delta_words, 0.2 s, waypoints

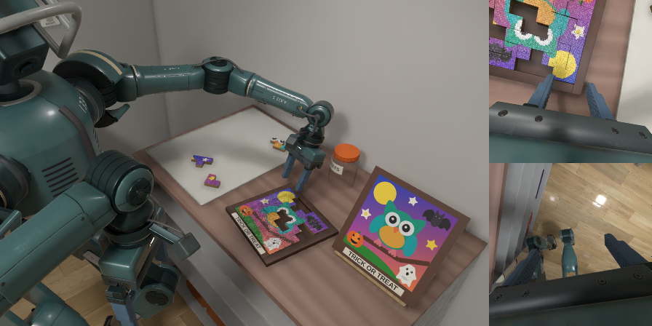R -145 506 349, 0 100 0, -20 0 -98, 110. L 141 707 835, -29 94 -17, -51 0 86, 54. Base. Camera 756, 0 61 79, 100 -1 0

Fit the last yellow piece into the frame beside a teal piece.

R right 0 L left 3 up 6 away 34 tipaway 1 ccw 4 tipright 2 B500500500
